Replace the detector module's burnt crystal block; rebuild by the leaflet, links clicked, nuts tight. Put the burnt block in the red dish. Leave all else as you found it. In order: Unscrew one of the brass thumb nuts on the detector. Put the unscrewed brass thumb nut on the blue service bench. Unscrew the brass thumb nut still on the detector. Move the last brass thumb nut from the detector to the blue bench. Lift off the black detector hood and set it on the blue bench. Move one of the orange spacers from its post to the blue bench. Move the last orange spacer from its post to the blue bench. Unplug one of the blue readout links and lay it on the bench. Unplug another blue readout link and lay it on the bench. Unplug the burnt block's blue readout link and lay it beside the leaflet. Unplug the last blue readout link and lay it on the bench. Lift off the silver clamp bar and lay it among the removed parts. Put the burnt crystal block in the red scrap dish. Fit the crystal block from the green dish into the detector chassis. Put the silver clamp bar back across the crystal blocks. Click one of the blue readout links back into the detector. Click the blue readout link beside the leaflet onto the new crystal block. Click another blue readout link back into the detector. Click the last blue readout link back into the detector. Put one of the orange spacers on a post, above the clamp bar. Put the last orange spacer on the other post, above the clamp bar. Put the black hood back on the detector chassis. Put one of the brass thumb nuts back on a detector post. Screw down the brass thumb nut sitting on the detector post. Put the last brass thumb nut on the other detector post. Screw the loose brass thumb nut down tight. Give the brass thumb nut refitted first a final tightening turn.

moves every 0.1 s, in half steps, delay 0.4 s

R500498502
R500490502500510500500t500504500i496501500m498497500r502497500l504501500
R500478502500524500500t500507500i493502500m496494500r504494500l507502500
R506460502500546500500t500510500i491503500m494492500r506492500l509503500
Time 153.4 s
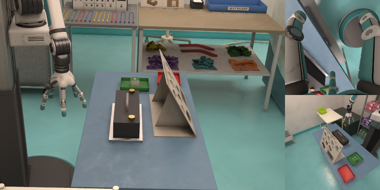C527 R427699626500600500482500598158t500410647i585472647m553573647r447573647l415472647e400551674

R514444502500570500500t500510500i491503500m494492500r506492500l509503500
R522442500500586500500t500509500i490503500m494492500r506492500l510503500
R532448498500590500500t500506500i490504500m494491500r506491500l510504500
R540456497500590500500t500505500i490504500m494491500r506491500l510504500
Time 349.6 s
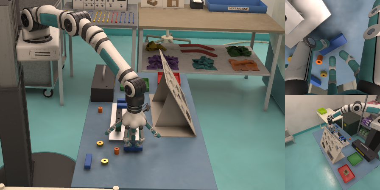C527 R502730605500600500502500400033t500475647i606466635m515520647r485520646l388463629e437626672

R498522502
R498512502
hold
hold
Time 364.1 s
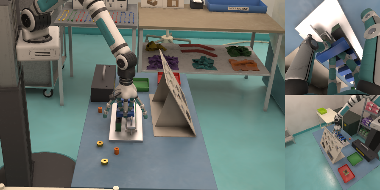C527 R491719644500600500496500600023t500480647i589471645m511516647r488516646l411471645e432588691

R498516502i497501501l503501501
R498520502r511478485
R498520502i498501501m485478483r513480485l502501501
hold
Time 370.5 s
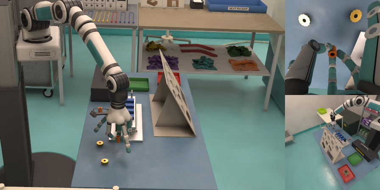C527 R485721601500600500576500565015t500485646i599468640m509513646r491513646l400468640e429611670

R533472579502586500500
R533488577500580500500l504502502
R529498572500570500500
R519510546502542500500
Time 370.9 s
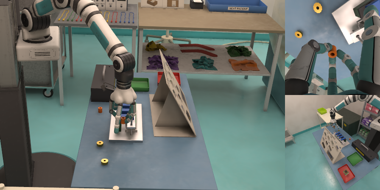C527 R491706614500600499600500500015t500485646i594470644m509513646r491513646l406469643e428597678

R504518516502514500500
R498514502
hold
hold
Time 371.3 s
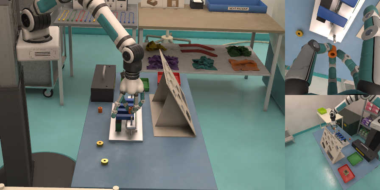C527 R498705630500600499585500447015t500485646i594470644m509513646r491513646l410471645e431591687

hold
hold
R496512502
R496526502498500498500
R498530500
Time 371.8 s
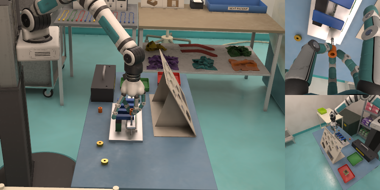C527 R499708630500600500584500445015t500485646i594470644m509513646r491513646l410471645e432592687

R498530502
R498530502
R498530502m496497498r504497498l501500500
R498528502
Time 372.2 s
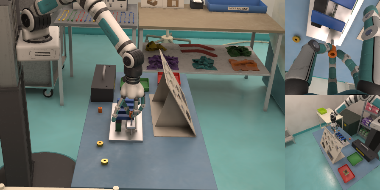C527 R499712630500600500584499445015t500485646i594470644m509513646r491513646l410471645e433593686

R498524500
R498512502
R496502502
hold
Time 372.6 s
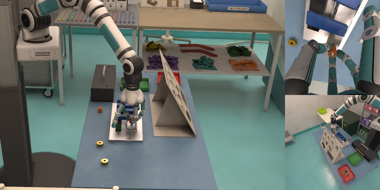C527 R499719630500600500584500445015t500485646i594470644m509513646r491513646l411471645e435597685

hold
Rt500503498m498497498r503497498
Rt500501499m499499499r501499499
Rt500499500m500501500r500501500
Rm500501500
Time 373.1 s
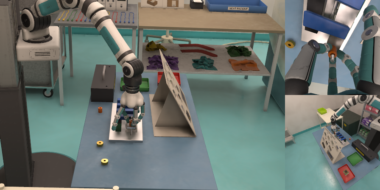C527 R499721630501600499584499445015t500485646i594470644m509513646r491513646l411471645e435599684

Rt500499500m500501500r499501500
R498496502t500499500m501501500r499501500
R498480502t500497500m502503500r498503500
R498460502t500493500i506498496m504505500r496505500l492497496
R498442502i510497493l487496493
R494432506500496500500i511496493l487496492
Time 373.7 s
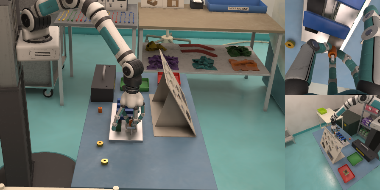C527 R499722630500600499584499445018t500484646i594470644m510514646r490514646l411471645e435599684

R471444540500480500500t500498501i511496492l487496491
R445466575500462500500i510497492m501501500l489496492
R435482589500456500500i507498494l492497494
R437494587502456502500i504499496l494498495
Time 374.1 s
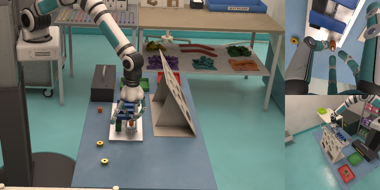C527 R499714630501600499584499445028t500478646i598468641m513518646r487518646l405469642e433595686

R439500585502456502500i503499497
R439500585500454500500i503499497
R437498585500454500500
R437500585502454502500
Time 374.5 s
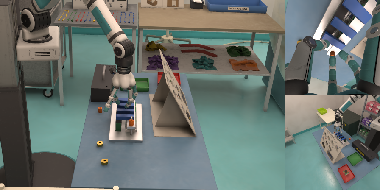C527 R489706644501600499594499467032t500476647i610464632m514520646r486519646l391464632e426580694

R439510583502454502500i503499497
R441524581500456500500i503499497
R447544573500458500500
R455560561502462502500
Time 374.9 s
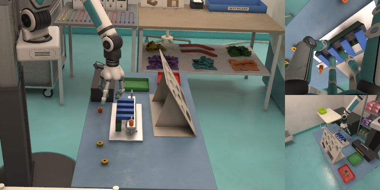C527 R474706665501600499600499506032t500476647i611464631m514520646r486520646l388464630e418569704

R469572539502470502500
R484570520500476500500
R494554508500486500500
R498532502
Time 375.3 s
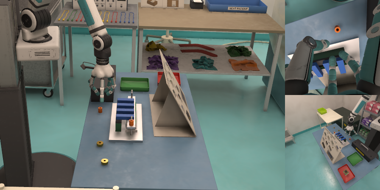C527 R462714682501600500592500539032t500476647i611464631m514520646r486520646l388464630e415565711

R498514500
hold
hold
hold
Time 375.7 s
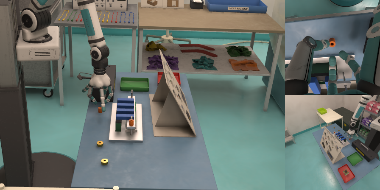C527 R459727686500600500585500552032t500476647i612464630m514520646r486520646l388464630e423571707

hold
R498498498
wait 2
R498500500
hold
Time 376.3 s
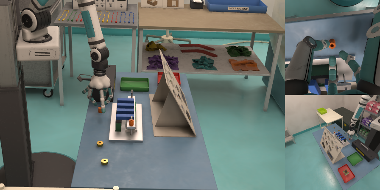C527 R459729686500600500585500552032t500476647i612464630m514520646r486520646l388464630e424572706

hold
R498518500
R500538500
R500540500
R498532500
R498518500
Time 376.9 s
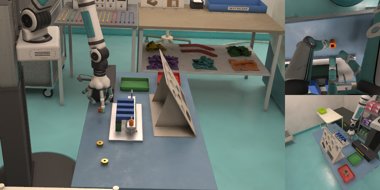C527 R459729686500600500585500552032t500476647i612464630m514520646r486520646l388464630e424572706

hold
hold
hold
R498498500500498500500t500504500i501500499m499498500r502498500
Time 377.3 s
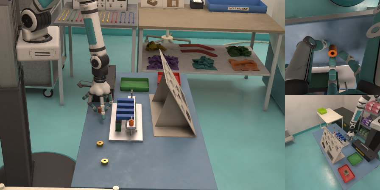C527 R459737686500600500585500552032t500476647i612464630m514520646r486520646l388464630e430578703

Rt500507500m497495500r504495500
Rt500510500m495492500r506492500
R498498500500502500500t500505500i502499498m494491500r506491500
Rt500505500m497496500r503496500
R498498500500498498500t500502499m499500499r501499499
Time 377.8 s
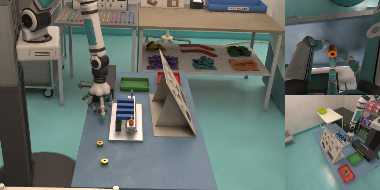C527 R459738686500600500585500552031t500477647i611464631m514520646r486519646l388464630e430579703

Rt500506497i501500499m498499498r502498498l501500501
R498496500500500500500t500508495i497501503m496496496r504495496l506502505
R498482500t500507496i493502506m496495497
R500462502i492502506r504494496l506502505
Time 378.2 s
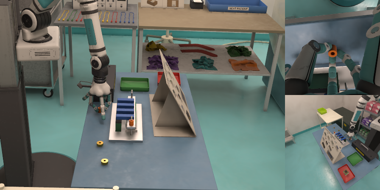C527 R459738686500600500585500552016t500484647i611464631m510513647r491513647l388464630e430579703

R506434504t500506497i493502506l506502505
R514412504500498500500i494502504m496495497l506502505
R530406507500496500500i494502504l506502504
R546412513500496500500r504495497l506502504
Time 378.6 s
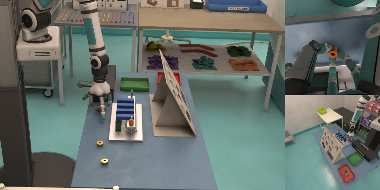C527 R459736686500600500585500552015t500486646i609465633m510513646r491513647l392465633e429577703

R568426517500496500500i495502503l506502504
R582444519502496502500i495502503l506502504
R590462520502496502500
R594476522500496500500i496501502
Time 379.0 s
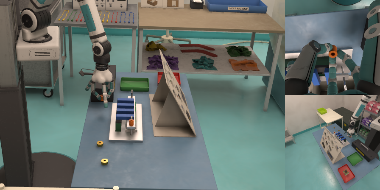C527 R463719687501600500584500554015t500486646i600467640m510513646r491513646l399467639e419567711

R590490522500496498500
R578504519
R544514511i498501501
R512518504
